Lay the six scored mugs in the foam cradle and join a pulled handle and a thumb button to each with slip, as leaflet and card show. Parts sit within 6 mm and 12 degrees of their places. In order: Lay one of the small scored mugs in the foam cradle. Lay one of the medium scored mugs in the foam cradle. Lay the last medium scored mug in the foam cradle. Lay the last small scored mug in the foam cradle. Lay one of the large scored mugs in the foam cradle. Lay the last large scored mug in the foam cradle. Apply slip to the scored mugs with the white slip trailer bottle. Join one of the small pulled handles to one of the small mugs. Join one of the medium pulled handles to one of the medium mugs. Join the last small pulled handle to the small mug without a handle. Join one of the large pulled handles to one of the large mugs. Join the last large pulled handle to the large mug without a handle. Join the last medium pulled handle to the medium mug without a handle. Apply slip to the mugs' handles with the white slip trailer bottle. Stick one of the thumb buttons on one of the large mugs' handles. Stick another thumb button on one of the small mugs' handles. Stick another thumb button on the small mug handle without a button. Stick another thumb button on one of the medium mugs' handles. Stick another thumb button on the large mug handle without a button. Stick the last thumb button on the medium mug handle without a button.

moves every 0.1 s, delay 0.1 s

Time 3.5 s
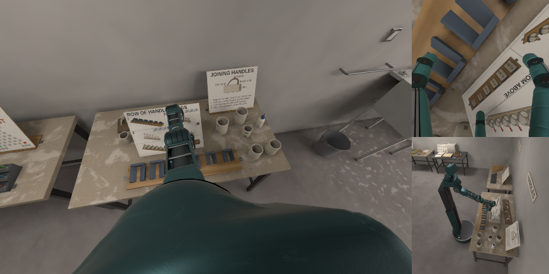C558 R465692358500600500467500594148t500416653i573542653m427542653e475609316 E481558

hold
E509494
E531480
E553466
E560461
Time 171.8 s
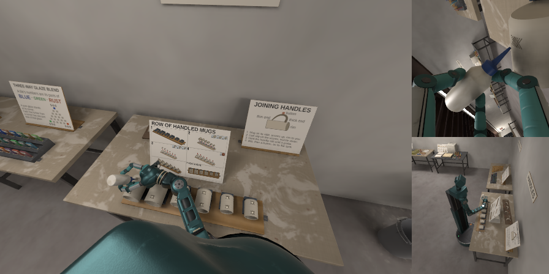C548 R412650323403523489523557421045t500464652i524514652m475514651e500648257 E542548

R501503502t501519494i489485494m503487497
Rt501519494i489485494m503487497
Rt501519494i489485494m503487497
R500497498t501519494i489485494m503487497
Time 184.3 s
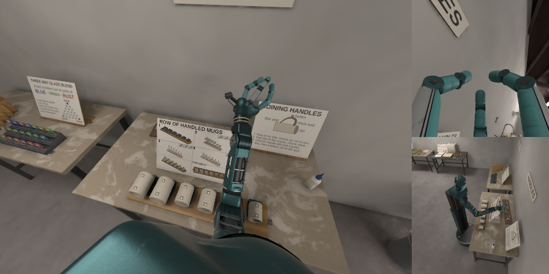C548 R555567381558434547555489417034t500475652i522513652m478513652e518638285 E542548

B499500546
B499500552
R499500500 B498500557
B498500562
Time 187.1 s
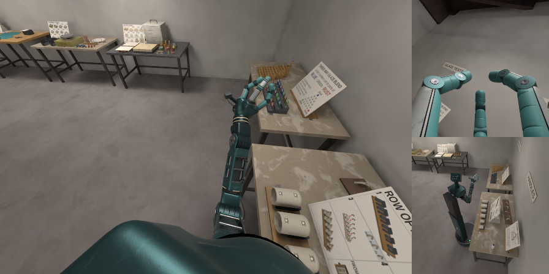C548 R555567381558434547555489417034t500475652i522513652m478513652e517638285 E542548

B499500525
B499500518
R501500500 B500500512
R502500500
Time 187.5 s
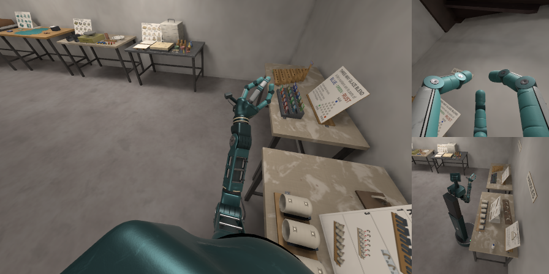C548 R555567381558434547555489417034t500475652i522513652m478513652e518638285 E542548

B504500502
B513500502
B525500504
B536500506
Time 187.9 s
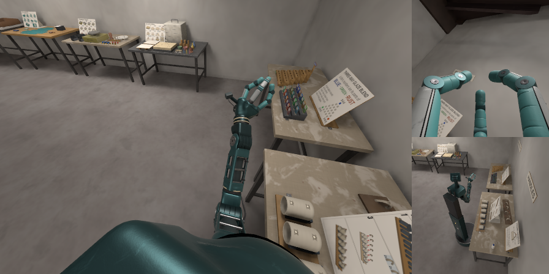C548 R555566381558434547555489417034t500475652i522513652m478513652e519638286 E542548

B545500509
B552500511
B559500512
B563501513
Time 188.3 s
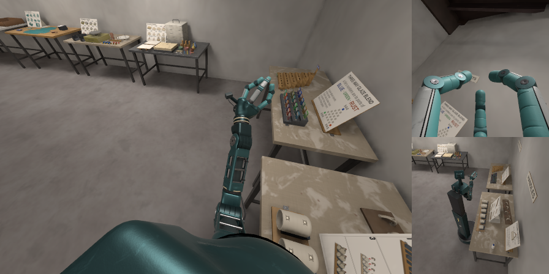C548 R555567381558434547555489417034t500475652i522513652m478513652e518638285 E542548

R500500500 B565501515
B564501513
B563501512
B559501511
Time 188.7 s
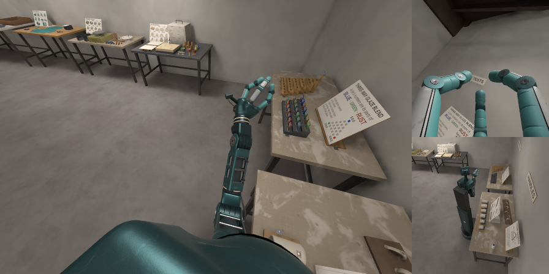C548 R555567381558434547555489417034t500475652i522513652m478513652e517638285 E542548

B553500510
B545500508
B536500509
B526500507
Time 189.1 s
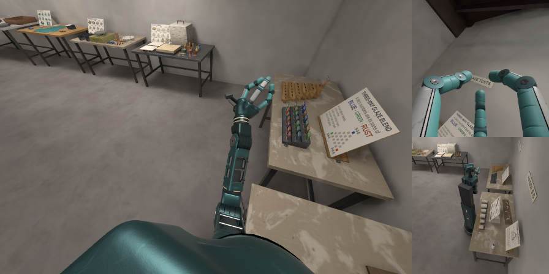C548 R555567381558434547555489417034t500475652i522513652m478513652e517638284 E542548

B515500503
B505500499
B501500494
B501500486
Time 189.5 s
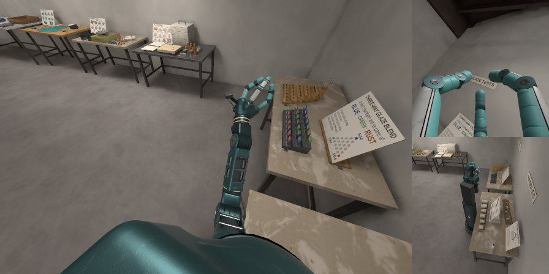C548 R555567381558434547555489417034t500475652i522513652m478513652e517638284 E542548

B503500477
B505500468
R503501502 B507500461
R502500500 B509500454
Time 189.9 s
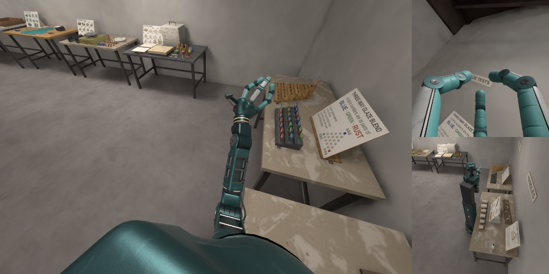C548 R555567381558434547555489417034t500475652i522513652m478513652e518638285 E542548

B510500448
B510499441
R501500500 B511499435
B512499431
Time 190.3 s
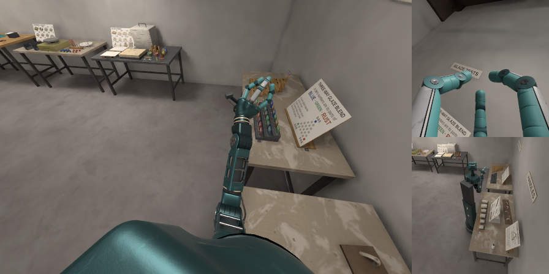C548 R555567381558434547555489417034t500475652i522513652m478513652e518638285 E542548

B513499427
R501500499 B514499424
R501500499 B514499422
B514499420
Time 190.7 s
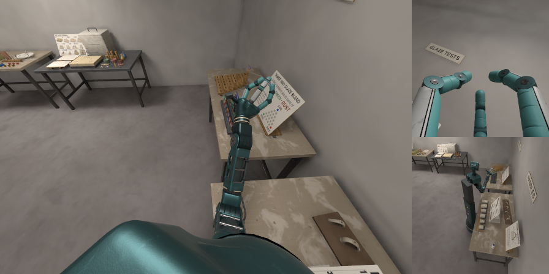C548 R556567381558434547555489417034t500475652i522513652m478513652e518638285 E542548

R501500499500501500500 B515499419
B515499418
R500500500 B514499419
B514499421
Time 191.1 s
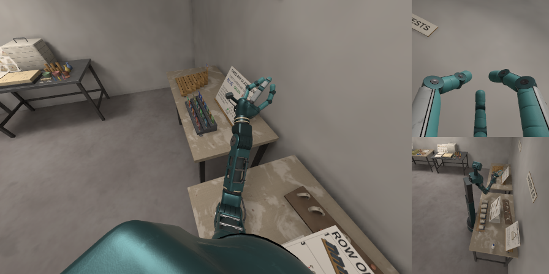C548 R556567381559434547554489417034t500475652i522513652m478513652e518638285 E542548

B514499424
B513499428
B512499431
B511499437
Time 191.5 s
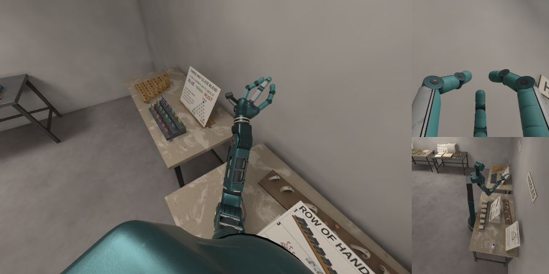C548 R556567381559434547554489417034t500475652i522513652m478513652e518638285 E542548

B510499443
R499500500 B509499449
B508499456
B507499463
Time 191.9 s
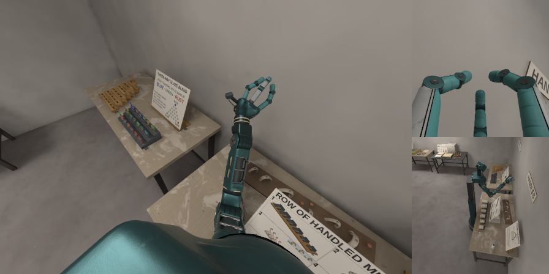C548 R556567381559434547554489417034t500475652i522513652m478513652e518638285 E542548

R499499500 B505500471
B504500479
B502500486
R498500500500499500500
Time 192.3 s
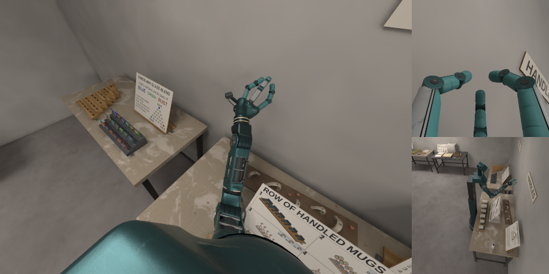C548 R555567381559434547554489417034t500475652i522513652m478513652e517638285 E542548

hold
hold
hold
hold
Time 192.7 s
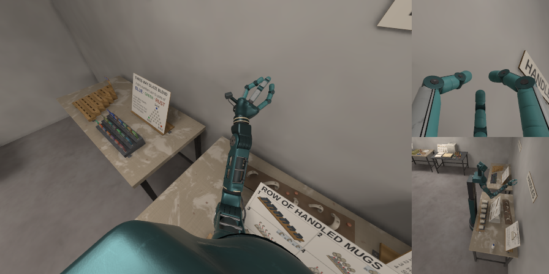C548 R555567381558434547555489417034t500475652i522513652m478513652e518638285 E542548

E498500
E484500
E458500
E425500
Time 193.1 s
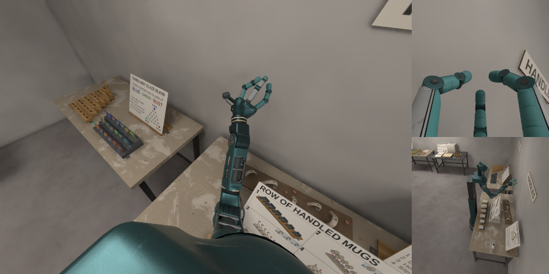C548 R550567383557434549558489419034t500475652i522513652m478513652e516638286 E540548

E394500
E371500
E358500
E358500
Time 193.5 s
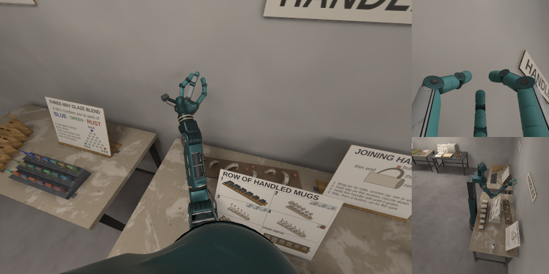C548 R478567390529434569588489453034t500475652i522513652m478513652e491638288 E514548

E369500
E391500
E423500
hold
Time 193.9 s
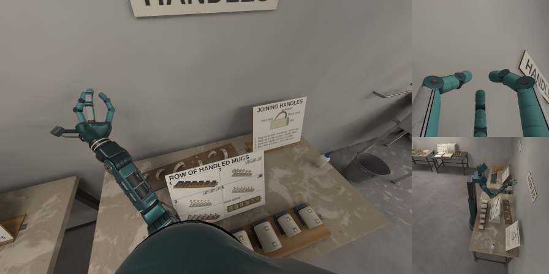C548 R399567356488434574599489506034t500475652i522513652m478513652e463638276 E482548

hold
hold
hold
hold
hold
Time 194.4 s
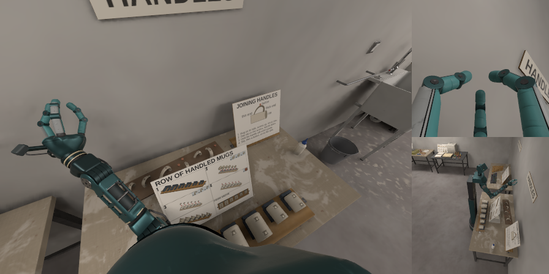C548 R387567345481434573598489516034t500475652i522513652m478513652e459638272 E476548

hold
R501509501496499498500
R503521503491498495500
R504532504486498493500
R504540504482498491500
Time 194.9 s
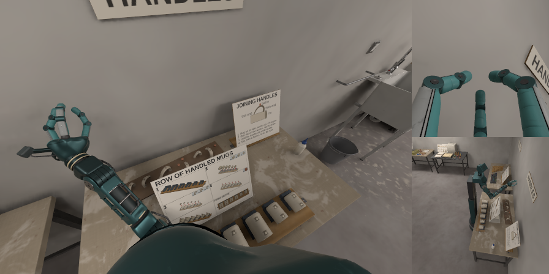C548 R388573346476442578597486520034t500475652i522513652m478513652e461639271 E476548

R504547504478498490500
R505550503475500490500
R505551501473502490500
R505550499473504490500
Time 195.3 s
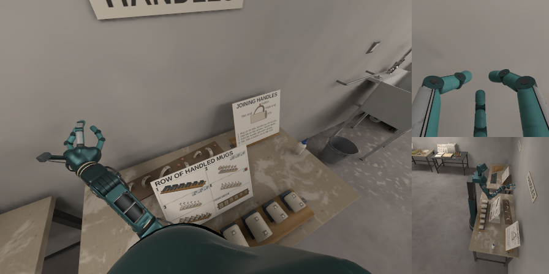C548 R389595348469476592594480527034t500475652i522513652m478513652e466642266 E476548

R506548497474506490500
R506546496474507490500
R506545494474508490500
R506545493474509490500
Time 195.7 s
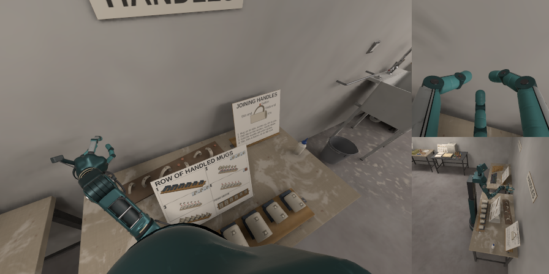C548 R392618347477518596593476527034t500475652i522513652m478513652e466642265 E476548

R505544492474509490500
R505543490474509490500
R506541489474509490500
R507540488474509490500
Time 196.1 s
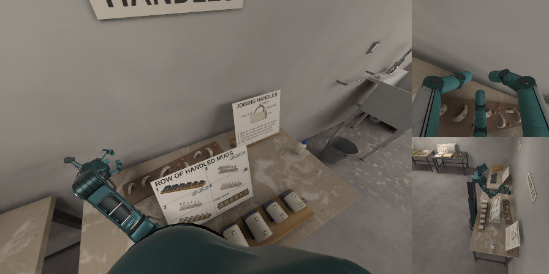C548 R395639342495556583593472524034t500475652i522513652m478513652e460639268 E476548

R508537487475509490500
R509534486476510490500
R509529486478509491500
R509525487481508492500
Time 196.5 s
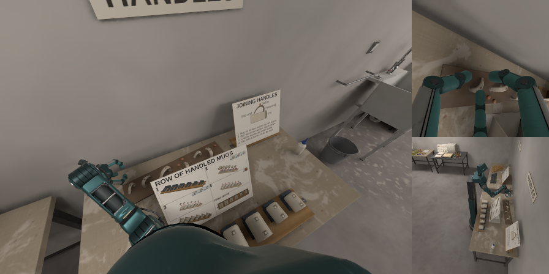C548 R400655335516581556592467522034t500475652i522513652m478513652e454635273 E476548

R508522489484507493500
R506520492487505494500
R504518496491504496500
R503517499494503498500
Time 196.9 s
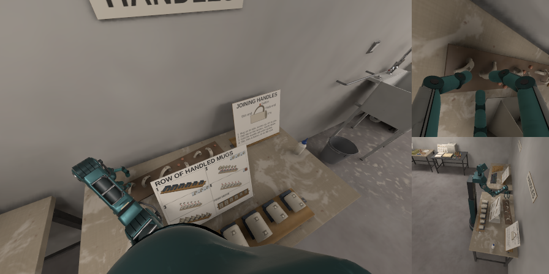C548 R403665330529589535590462522034t500475652i522513652m478513652e451631277 E476548

R501510500
hold
R500500500
hold
R500500501t500502500i499499500m502499500
R498502506t500503499i498499499m504498499
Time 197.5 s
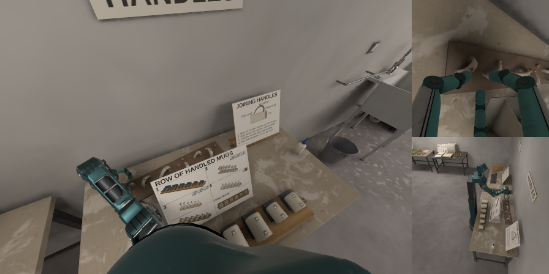C548 R404669330531590531590462521034t500475652i522513652m478513652e451631278 E476548

R496505511t500507498i491495497m509495496
R496509511500499500500t500501500i499500500m502499499
R498513508t500504499i495497499m506497498
R500517504t500497501i503502502m496502502
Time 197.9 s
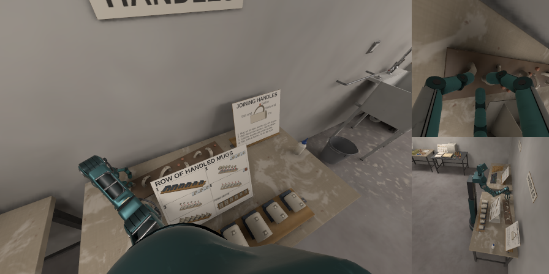C548 R402671334531590531590462522022t500480651i517510650m484509650e450629280 E476548

R500518501
R500516500
R500513500
R500509500
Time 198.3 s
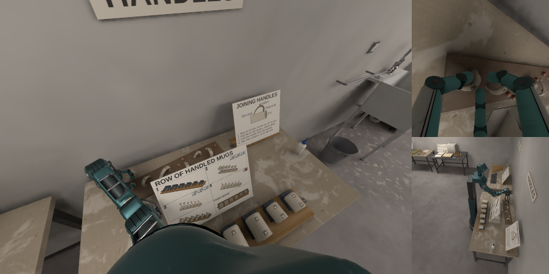C548 R402678335531590531590462522028t500477652i519511652m481511652e451630280 E476548

R500505500
R500502500
hold
hold
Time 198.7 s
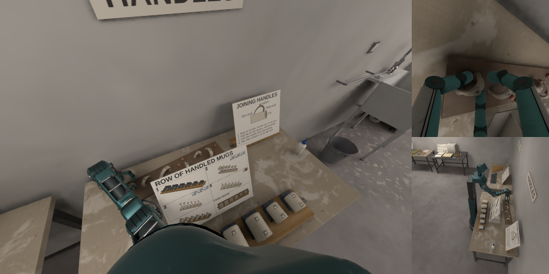C548 R402681335531590531590462522029t500477652i520511652m481511652e451630279 E476548

hold
Rt500504500i496498500m503498500
hold
Rt500504500i496498500m504498500
Rt500504500i496498500m504498500
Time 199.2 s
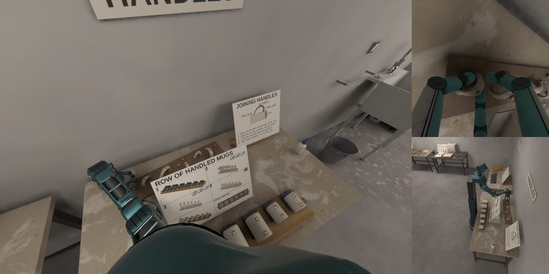C548 R402681335531590531590462522023t500480652i517510652m483510652e451630279 E476548

Rt500504500i496498500m504498500
Rt500504500i496498500m504498500
Rt500504500i496498500m504498500
Rt500504500i496498500m504498500
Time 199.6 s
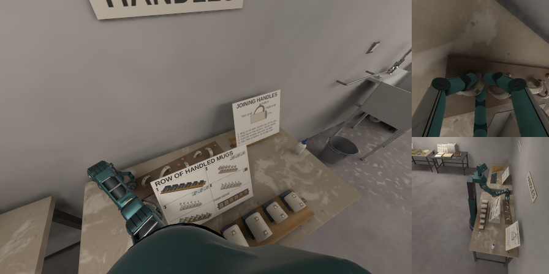C548 R402681335531590531590462522014t500485652i513507652m487508652e451630279 E476548

Rt500504500i496497500m504498500
Rt500501499i497498498m503499498
Rt500505497i492495495m508496495
Rt500509495i487493492m512493492
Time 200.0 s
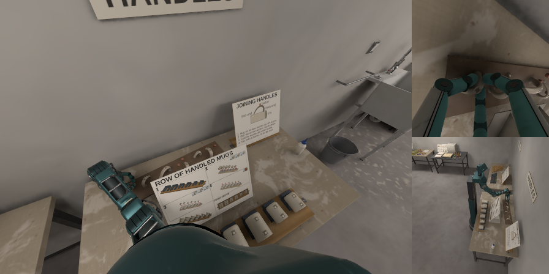C548 R402681335531590531590462522010t500486652i511506653m489507653e451630280 E476548

Rt500510495i487492492m512493493
hold
hold
R501489501
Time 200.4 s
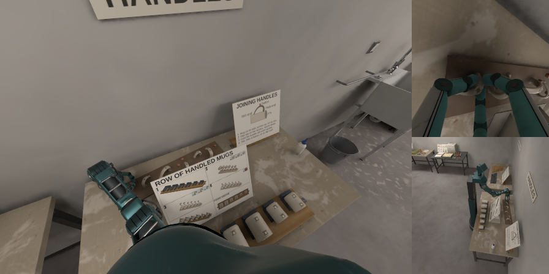C548 R402681335531590531590462522007t500488651i510506652m490506651e451630279 E476548

R502476503501502499500
R505466509503506496500
R510459515506511494500
R514453521508517492500
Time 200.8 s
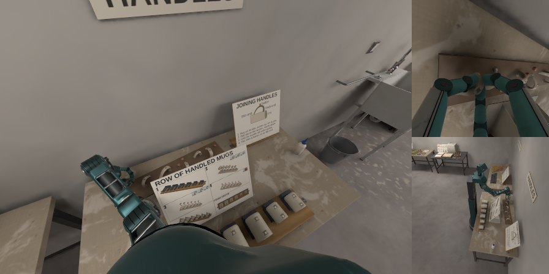C548 R404670338536588532589458515007t500488651i510506652m490506651e450628281 E476548

R519450523510521491500
R522449523511523492500
R524449522512525492500
R527450520512526493500
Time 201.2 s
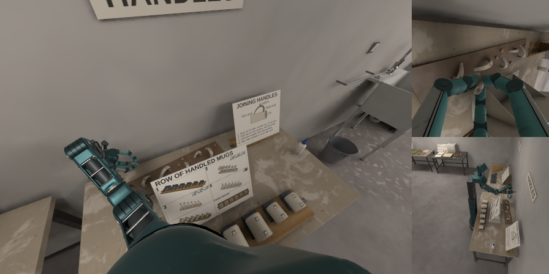C548 R413648348556578530583448479007t500488651i510506652m490506651e444620287 E476548

R531452519511526494500
R535454519510526495500
R539457520510526495500
R544463520508525496500
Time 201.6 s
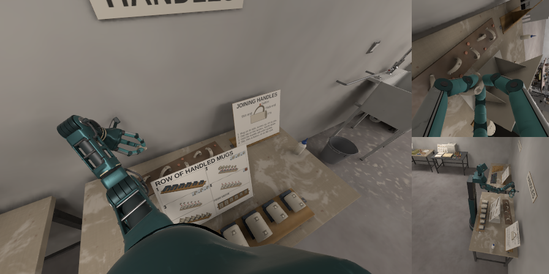C548 R428626356571568516562449441007t500488651i510506652m490506651e441609295 E476548

R548468520507523496500
R552474521505520496500t500507496i489493493m509495495
R554480520503518497500t500506497i490494494m507496496
R556485519502517498500t500505498i491494495m507496497
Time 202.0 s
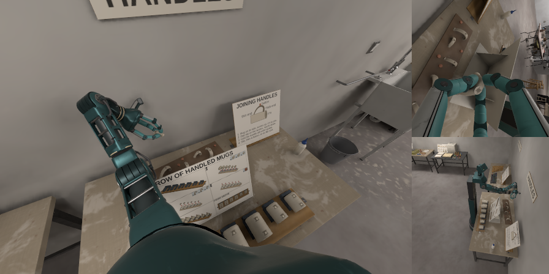C548 R450613364577564496536452420007t500488651i510506652m490506651e446601305 E476548

R558488517501516499500
R560492514500514499500
R560495512499513500500
R561497509499512501500
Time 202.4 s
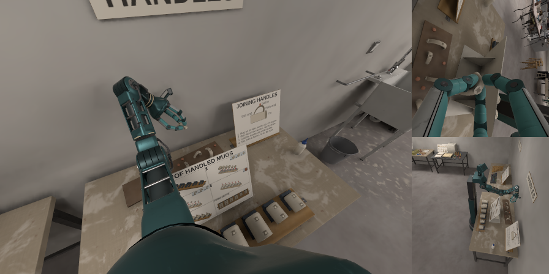C548 R476609370575563479515453413008t500487652i510506652m490506652e458598315 E476548

R561499506499511501500
R562502503500511502500
R561503500500511503500
R561505496501511504500
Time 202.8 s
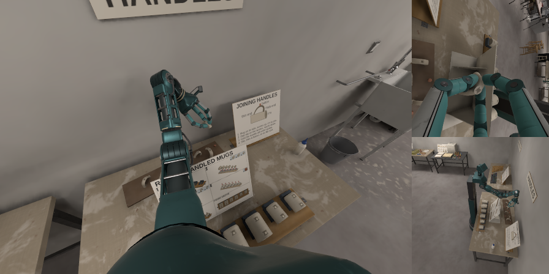C548 R503609372567565465501452412008t500487652i510506652m490506652e474597322 E476548

R561506493502512505500
R561508490502512506500
R560510487503511506500t500506497i491493494
R559512482505511506500
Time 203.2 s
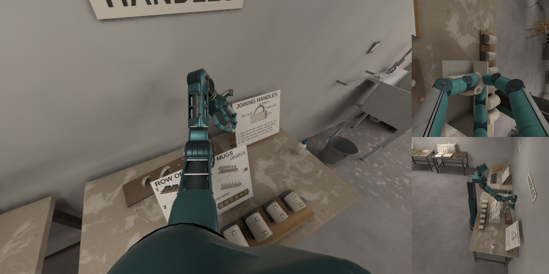C548 R530612368554571455489453412008t500487652i510506652m490506652e493598323 E476548

R556514479505511506500
R554516476505511507500
R552518473506511506500
R550520470506511505500i491493494
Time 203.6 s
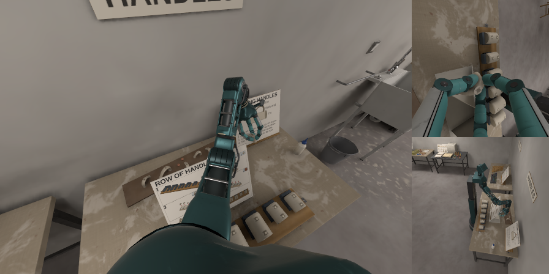C548 R554619358539579453478459412007t500488652i510506652m490506652e511603319 E476548

R547522467504510505500i491493494
R544523465503509504500i491493494
R541525462503509503500i490493494m508496496
R538528460502509503500i490493494
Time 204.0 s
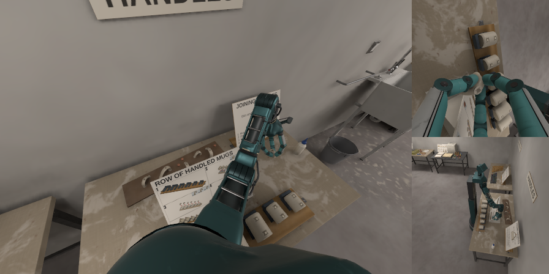C548 R574629343526585454467463413007t500488652i510506652m490506652e526611309 E476548

R534530459501508503500t500507496i490492493
R531531458500507502500i490492493m508495495
R527531459499507502500i489492493
R523530463499506502500i489492493m509495495
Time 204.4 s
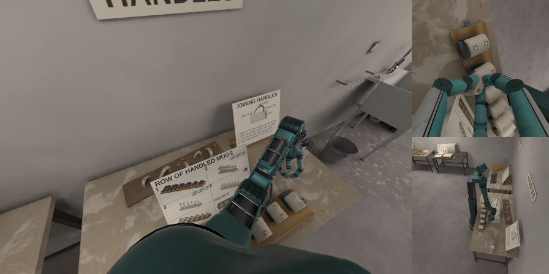C548 R589643325516586452458462417007t500488651i510506652m490506652e535619296 E476548

R519528467499505501500i489492493
R514525473499504501500i488492492
R511522479499502501500t500508497i488491492
R509519486499501500500i488491492m510495495
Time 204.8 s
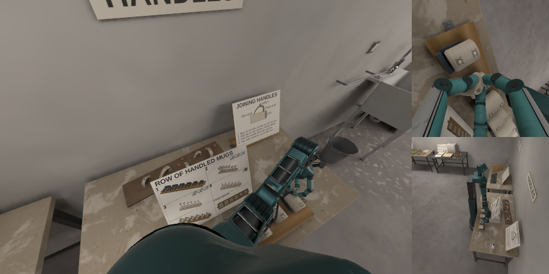C548 R596655312510586450453460421007t500488651i510506652m490506651e538625287 E476548

R507515492t500508496i488491492
R504509496500501500500i487491492
Ri487491491m510494494
Ri487491491
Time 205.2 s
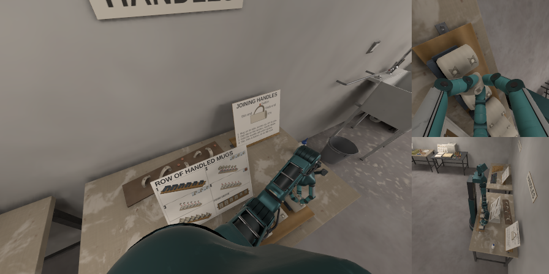C548 R599660308510585449452459422007t500488651i510506652m490506651e538626283 E476548

Ri487491491
R501500500i487491491
R507502500497499500500i487491491
R513504500495499500500i487491491
R514507500495500500500i487491492
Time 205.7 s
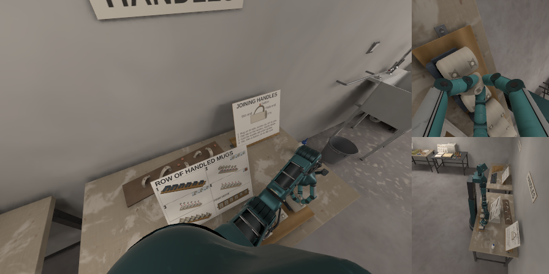C548 R601661308510584447453457423007t500488651i510506652m490506651e539625284 E476548

R512510500496500500500i487491492
R506509500i487490491
R501507500i487490491
R500505500i487490491
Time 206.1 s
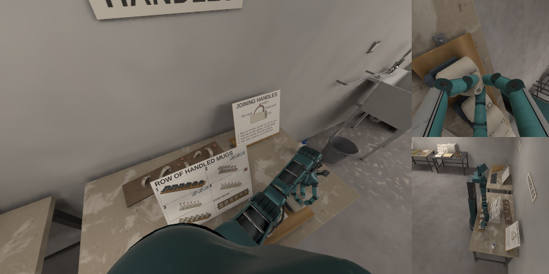C548 R605665308510581442453453425007t500488651i510506652m490506651e542622286 E476548

R500504500i487490491
Ri487490491
Ri487490491
Ri487490491
R499501500499500500500i487490491
Ri487490491
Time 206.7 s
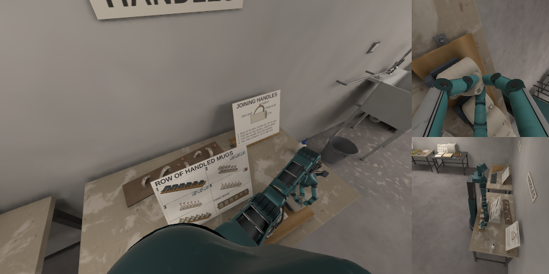C548 R605666308510581443453453425007t500488651i510506652m490506651e542622286 E476548

Ri487490491
Ri487490491
Ri487490491m510495495
Ri487490491
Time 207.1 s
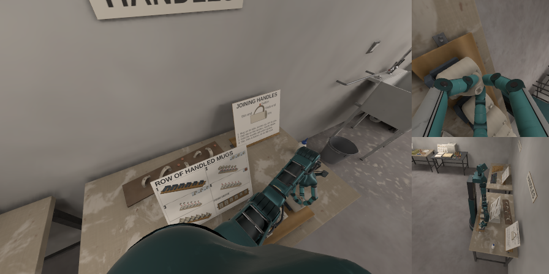C548 R605666308510581442453453426007t500488651i510506652m490506651e542622286 E476548

Ri487490491
Ri487490491
Rt501508496i487490491
Rt501508496i487490491
Ri487490491
Ri487490491
Ri487490491
Ri487490491m510495495
Ri487490491m510495495
Ri487490491m510495495
Ri487490491m510495495
Ri487489491m510495495
Ri487489491m510495495
Ri487489491m510495495
Ri487489491m510495495
Ri487489491m510495495
Ri487489491m510495495
Ri487489491m510495495
Ri487489491m510495495
Ri487489491m510495495
Ri486489491m510495495
Rt501508496i486489490m510495494
Rt501508496i486489490m510495494
Rt501508496i486489490m510495494
Rt501508496i486489490m510496495
Rt501508496i486489490m510496495
Rt501508496i486489490m510496495
Rt501508496i486489490m510496495
Rt501508496i486489490m510496495
Rt501508496i486489490m510496495
Rt501508496i486489490m510496495
Rt501508496i486489490m509496495
Rt501508496i486489490m509496495
Rt501508496i486489490m509496495
Rt501508496i486489490m510496495
Rt501508496i486489490m510496495
Rt501508496i486489490m509496495
Rt501508496i486489490m509496495
Rt501508497i486489490m509496496
Rt501508497i486489490m509496496
Rt501508497i486489490m509496496
Rt501508496i486489490m510496495
Rt501508496i486489490m510496495
Rt501508496i486489490m510496495
Rt501508496i486489490m510496495
Rt500504498i493494495m505498498
Rt500499500i499500500m501500500
Ri501500500m499500500
Rt500498500i501501500m498501500
Rt500498500i501501500m498501500
Rt500497500i502501500m497501500
Rt500490500i508505499m492504500
Rt500490501i509505500m491505501
